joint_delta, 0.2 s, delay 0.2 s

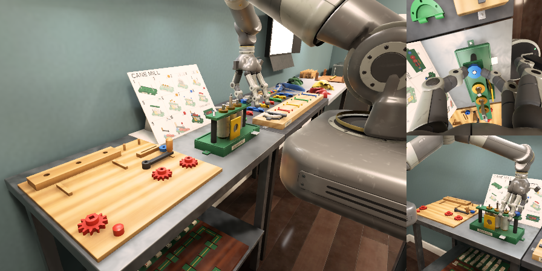R joints -1 57 -63 85 27 85 98, 551 -372 155, -3 1 -100, -98 19 3, 25, tips 0 -25 175, 30 95 176, 0 23 177, -30 95 177. Torso joints 761. Base. Camera 26 496 384, 61 -70 -37, -75 -66 0

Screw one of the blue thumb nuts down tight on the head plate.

R499500497502501502507496t500499500i500500500r500500500
